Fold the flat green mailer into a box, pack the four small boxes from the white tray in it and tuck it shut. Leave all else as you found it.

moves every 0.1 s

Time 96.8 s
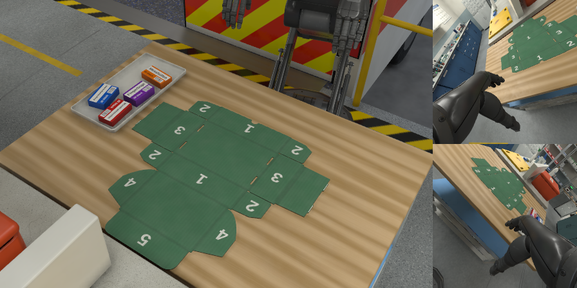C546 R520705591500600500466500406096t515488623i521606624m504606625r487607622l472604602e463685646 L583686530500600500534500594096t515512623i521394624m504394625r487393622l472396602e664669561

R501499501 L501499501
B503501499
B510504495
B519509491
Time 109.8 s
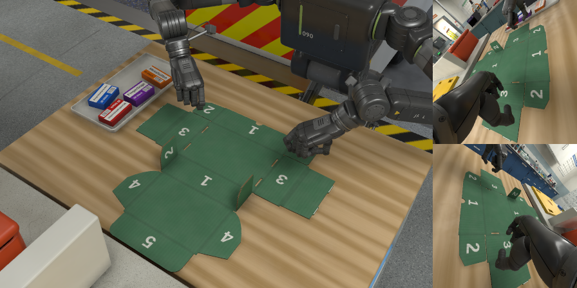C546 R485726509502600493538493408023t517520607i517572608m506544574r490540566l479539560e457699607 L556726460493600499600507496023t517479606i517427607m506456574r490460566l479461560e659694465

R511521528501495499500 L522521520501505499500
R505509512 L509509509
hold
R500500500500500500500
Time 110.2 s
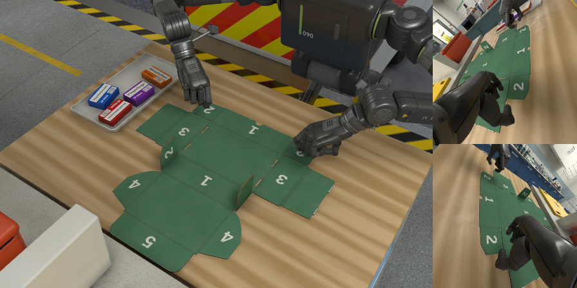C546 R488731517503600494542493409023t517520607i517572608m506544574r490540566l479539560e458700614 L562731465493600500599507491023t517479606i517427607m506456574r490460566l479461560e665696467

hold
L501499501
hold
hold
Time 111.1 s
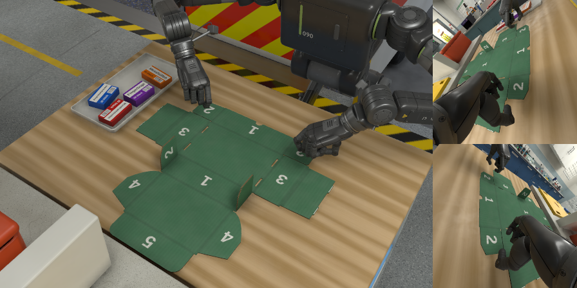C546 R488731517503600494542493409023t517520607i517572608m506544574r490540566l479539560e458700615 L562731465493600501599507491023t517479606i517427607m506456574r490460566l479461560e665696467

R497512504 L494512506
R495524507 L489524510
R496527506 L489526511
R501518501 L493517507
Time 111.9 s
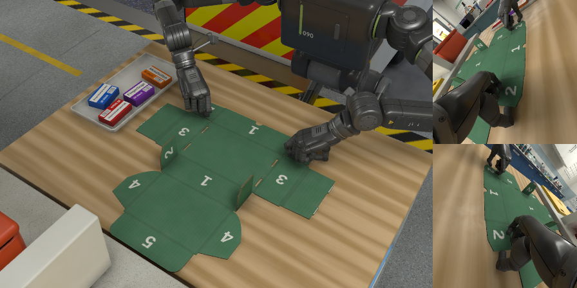C546 R488740517502600494542494409025t515518608i517572608m506544574r490540566l479539560e459703616 L557740469494600500599506491025t515481607i517427607m506456574r490460566l479461560e661700466

R505498498e499497497 L497498503t501495498i500504499m500500499r500500499l500500499
R505495497t503504498 L497495503t502492498i501507498m500500497r500500497l500500497
R506489497t503505498 L496489504t503490498i501507498l501500497
R507483497t504505498 L495483506t504497499i500496501m500500501r500500501l500500501
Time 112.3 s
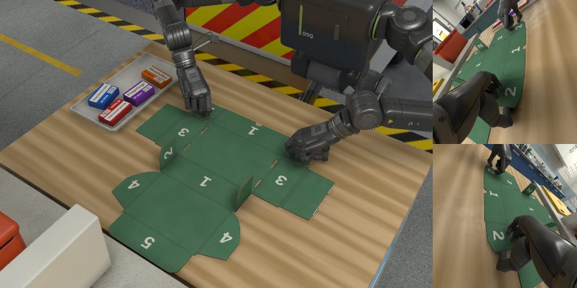C546 R488738517502600494542494409025t514518608i517572608m506544574r490540566l479539560e458702616 L556738469494600500599506491021t513481608i518434606m506456572r490460563l479461557e661700466

R510478496t505506497 L493478508i499494502l500500502
R513477494t506507497 L490477510t506496498
R518475489500505499500t506508496 L484474512500496501500t507495497e483489492
R523475484500510499500t507508496 L478474515501491501500t508494497
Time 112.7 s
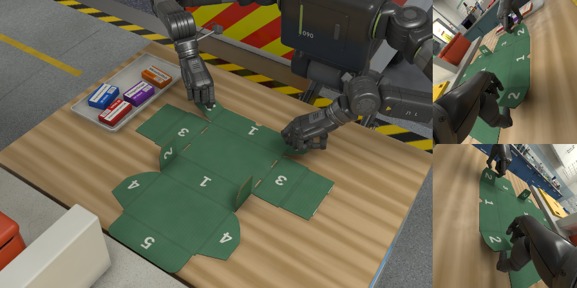C546 R491728514502600494539494408024t514519606i517572608m506544574r490540566l479539560e458700612 L553728471493600499600507494024t513481607i517428608m506456574r490460566l478461559e657697464

R526481481500515499500t507508497 L473480518501485501500t509494497
R526492479500519499500t507506498 L472492517501481500500
R523501480500521499500t505502500 L474502515501479500500t507497500
R521506482500522498500t503500502 L477507514502478500500t505500501
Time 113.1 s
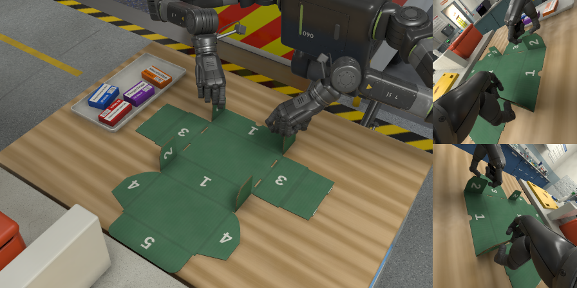C546 R500724507502600494516494401015t522528602i517572608m506544574r490540566l479539560e457699600 L543723477493600500598507518016t522473603i517428608m506456574r490460566l478461559e646694461

R516509485500520495500t500497503 L480511511505479501500t502503502
R515508487499518491500t498496503 L483511509509481504500t499504503
R513510490499516487500t497496502 L486511508512484506500t498503502
R513515491499516486500t497497502 L488515508513485507500t497503502
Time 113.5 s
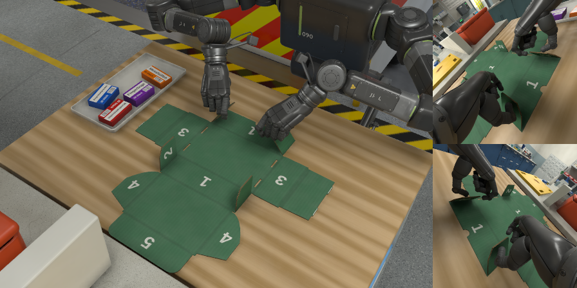C546 R506729502514599492491493401020t519523606i517572608m506544574r490540566l479539560e459703594 L536729480488599510591507542021t521478606i517428608m506456574r490460566l478461559e638698460

R511523492498516487500t497497501e505517499 L489523507511485506500t496502501
R510529493498515490500t497498501 L490528506508485505500t496502501
R507525496499510494500 L494525505505490503500
R505516497 L498516503t498501500
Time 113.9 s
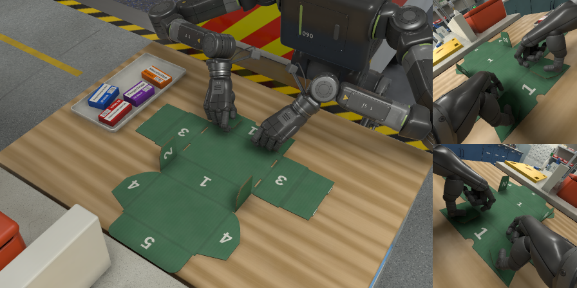C546 R509738499524596487474493404022t516521606i517572608m506544574r490540566l479539560e460710593 L532738483480596518582507557023t516480606i517428608m506456574r490460566l478461559e637706461

R507507496 L504507498
R511506493 L509506494
R514506489 L513506490
R515506488t503498502 L515505489t498502502
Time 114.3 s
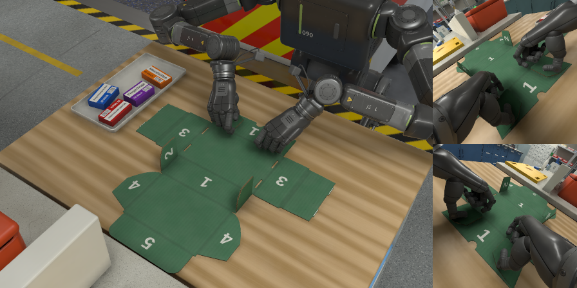C546 R512738497523596487474494404021t514522605i517572608m506544574r490540566l479539560e462711590 L535738481480596518582507557021t518478605i517428608m506456574r490460566l478461559e639706462

R511506492 L511504492t497502502
R506503497t504498503 L507501496t497503503
R501486501500497503500 L505484498497503498500e501486497
R498466503500493506500t505498504 L507465496494507497500t497504503e499474495
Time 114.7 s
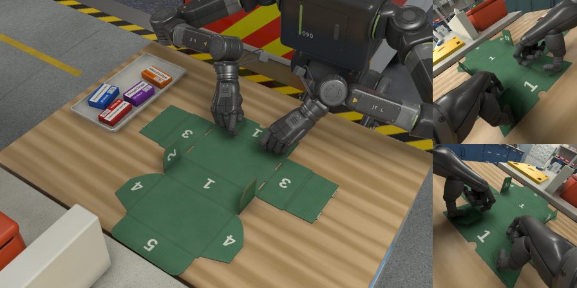C546 R514735496522597489476494403022t517521607i517572608m506544574r490540566l479539560e462711586 L538736479482597517583506555023t515479608i517428608m506456574r490460566l478461559e642705462

R491451505500488510500t503498502 L510449492491512496500t498503501
R485450509501485510500t501500500 L514450489491515496500t500500499
R479459511501483509500t499501498 L516459485492517496500t502499498
R474470512500482508500t498501498 L515470482493518497500t502498499
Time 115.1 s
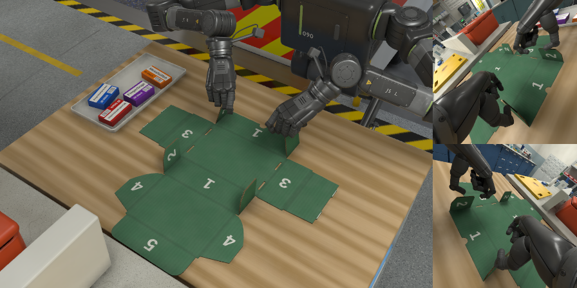C546 R508718499512599493496493400023t518520607i517572608m506543574r490540566l479539560e459700586 L543719474489599508593507537023t516480607i517428608m506456574r490460566l478461559e645693460

R467484513499482507500t498501499 L516484478493518498500
R463494515499482506500 L518494476494518499500
R460500516499482505500 L520500475495518499500
R460502516499481505500e497498529 L520501475495519499500
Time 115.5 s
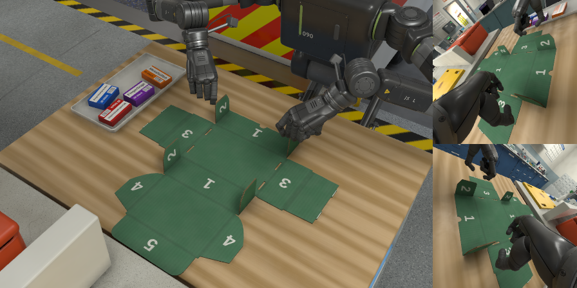C546 R493716504505600494521493402022t517521607i517572608m506544574r490540566l479539560e457698597 L550716464492600503599507513022t516479607i517428608m506456574r490460566l478461559e652692462

R460504514499481504500 L519504473495519500500
R460506511499481503500 L518507470497519500500
R460510507500481502500 L518510466498519500500
R458512504500481501500 L517513463499519500500
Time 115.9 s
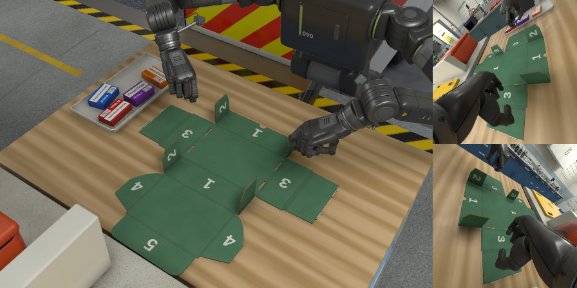C546 R477719508504600494545493411022t517521607i517572608m506544574r490540566l479539560e457698604 L557719452493600501599507488022t516479607i517428608m506456574r490460566l478461559e656694463

R459514502500481501500 L517514462499519500500
R459516503500481501500 L516515463500519500500e489505497
R463523502500481501500 L515523467499519500500e487506497
R469530502500483500500 L513530471499517500500
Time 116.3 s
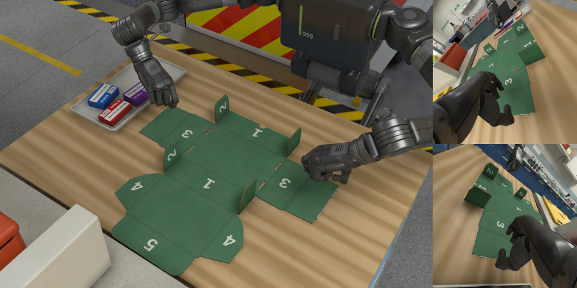C546 R462727509505600495565493425022t517521607i517572608m506543574r490540566l479539560e458701600 L563727438493600503593507464022t516479607i517428608m506456574r490460566l478461559e653697463

R482524501500489500500 L508525483499511500500
R493511501 L503511493
hold
R501498502
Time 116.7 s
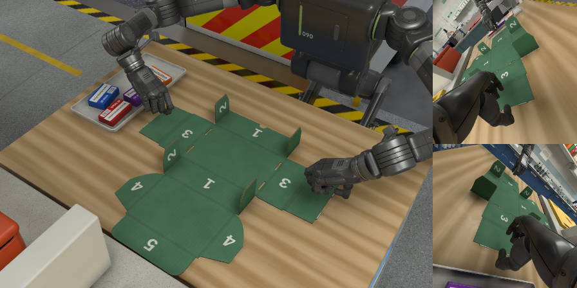C546 R459732509505600495570493429022t517521607i517572608m506544574r490540566l479539560e458703597 L564732435493600503590507458022t516479607i517428608m506456574r490460566l478461559e650699462

L501499501
R501506500 L499506499500501499500
R502518499500501500500 L497518496
R503525499 L496524496500502500500
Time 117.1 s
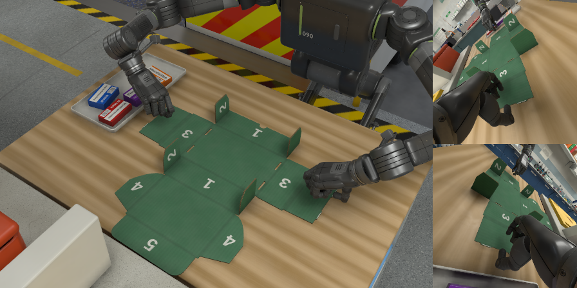C546 R459736509505600495570493429022t517521607i517572608m506544574r490540566l479539560e458704598 L563736434494600503590507457022t516479607i517428608m506456574r490460566l478461559e649700462

R503521499 L497521499
R504511498 L497511502
R506503497 L495503505
R507500497 L495500506
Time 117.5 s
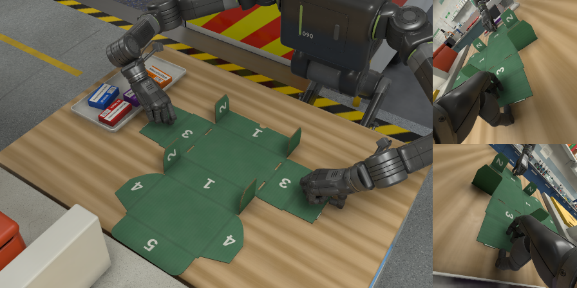C546 R461740507505600495570493429022t516520607i517572608m506544574r490540566l479539560e459706598 L561740434493600503590507456022t516479607i517428608m506456574r490460566l478461559e648703462

R505499498 L496500504
R503498499t500501499 L498498502t501499499
R503496499 L498496502t501498499
R503491499t501502499 L498492502
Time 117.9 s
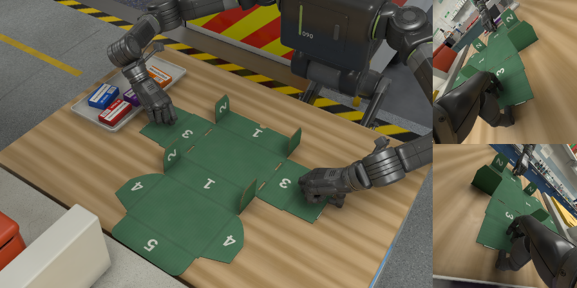C546 R461740507505600496570493428024t516519607i517572608m506544574r490540566l479539560e459707597 L561740435494600503590507456024t517481607i517428608m506456574r490460566l478461559e647703462

R504485498e499493498 L498485503t500497499
R505481498t501503499e498490497 L497481504
R506480498t501504498 L496479505t501496498
R508480496 L494479506
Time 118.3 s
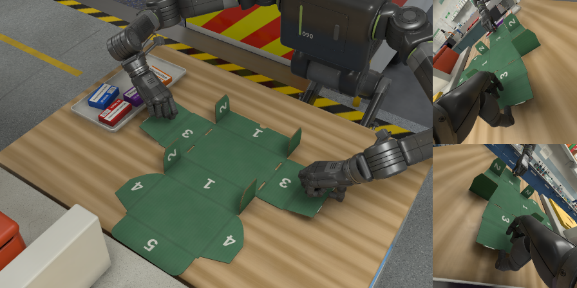C546 R462734507505600495570493429024t516519607i517572608m506544574r490540566l479539560e458703597 L560734435494600503590507456024t516481607i517428608m506456574r490460566l478461559e647701462

R510478494t501505498 L491478508t501495498
R515477491 L487477511e491489497
R519479487 L482480515
R525485483t501505498 L476484519
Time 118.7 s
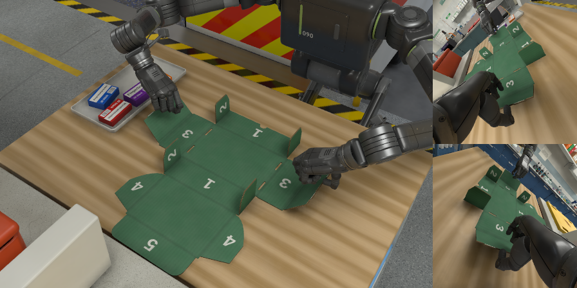C546 R466725503505600495570493428023t517520606i517572608m506543574r490540566l479539560e458701594 L556726439494600503590507456023t516480606i517428608m506456574r490460566l478461559e644697461

R529492480 L471492522t501495499
R533500477500500500500t500505499 L467500524
R533507476t501503500 L467508524t502497500
R531514477t501501502 L469514522t502499502
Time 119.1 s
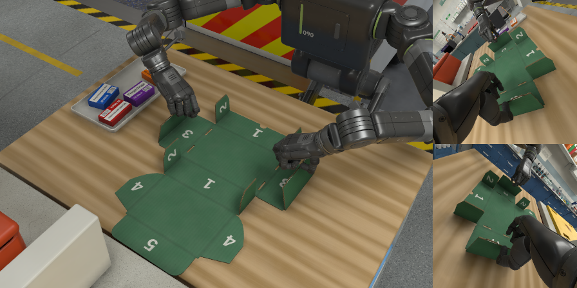C546 R478724495505600495570493428016t517527603i517572608m506544574r490540566l479539560e460700586 L544724447494600502589507456016t517473603i517428608m506456574r490460566l478461559e637697460

R529519479t500497503 L472519520t502503503e484507499
R526523482t500496503 L475524519t501505504e486508500
R523524486t500496502 L479525518t500504502
R517521491t500497501 L486522513t500503501
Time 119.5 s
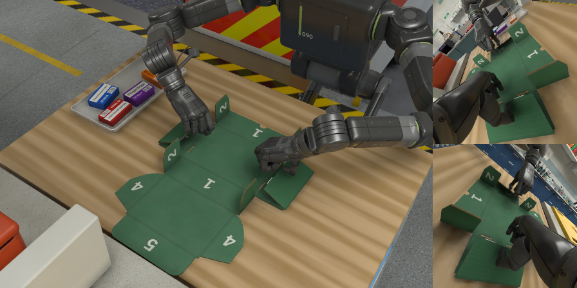C546 R487733488505600495569493428021t517522607i517572608m506544574r490540566l479539560e462705580 L534733454494600503590507456021t518478607i517428608m506456574r490460566l478461559e631700460

R510515496 L493514508t499502501
R499498502e499497502 L503497500t499502500
R488478510e495487507 L513477492
R476467518 L524467483
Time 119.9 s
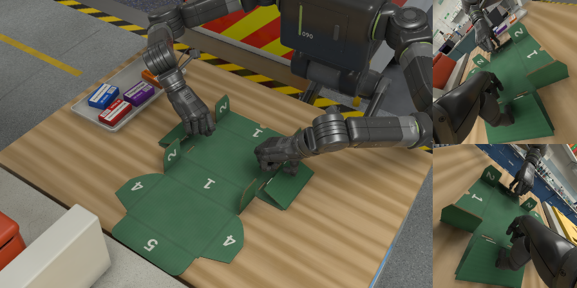C546 R486731489505600495569493428022t517521607i517572608m506544574r490540566l479539560e462705581 L536731453494600503590507456023t517480607i517428608m506456574r490460566l478461559e631700460

R468470524 L533471477
R463485527502498501500 L538484473499502498500
R462497526504493504500t499500500 L537498472498507495500t500499500
R471505519505491505500 L528505478497509494500
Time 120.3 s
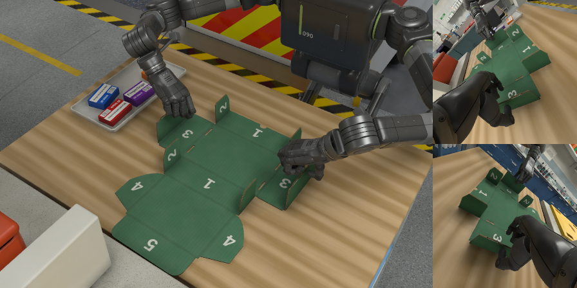C546 R472726499502600498573497432022t516521607i517572608m506543574r490540566l479539560e460701587 L550726442497600501587503451023t517480607i517428608m506456574r490460566l478461559e638697460

R484504510 L515504488
L504500497499502498500
Rt501500500
L500499502
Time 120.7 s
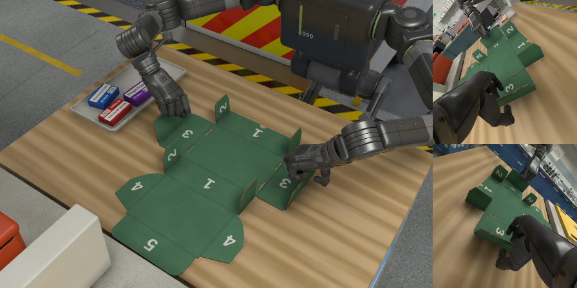C546 R469727500500600500575500434022t516521607i517572608m506544574r490540566l479539560e459700587 L552727440500600500586500448023t517479607i517428608m506456574r490460566l478461559e637696460

hold
hold
R500502502496500496500t500505500i500495500 L496481504500496500500t500498500i500501500
R499505503493500492500 L490465508500493500500t500493498i501506498m500500499r500500499l500500499e494482498
R498505504493500493500i500495500 L474468517500490500500t500498500i500502500m500501500r500499500l501500500
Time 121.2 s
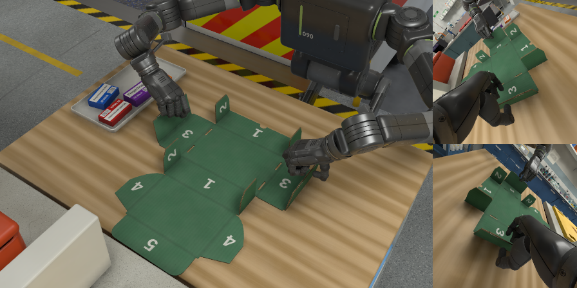C546 R469728500505600496575494434017t517524607i517569608m506543574r490540566l479539560e459702589 L550721441500600500588500452020t517477607i517429607m506456574r490460566l478461559e637694459

Ri501495500 L461488524500488500500t500496499i500504499
R500500501499500499500t501502500i501495500 L452505527500487500500t501489497i502510497m500500497r500500498l500500498
Ri501495500 L453511525500488500500t500501500i500501500m500499500r500501500l500500501
Rt500503500i500495500 L458521523t500503501i499497502r500500501l500500501
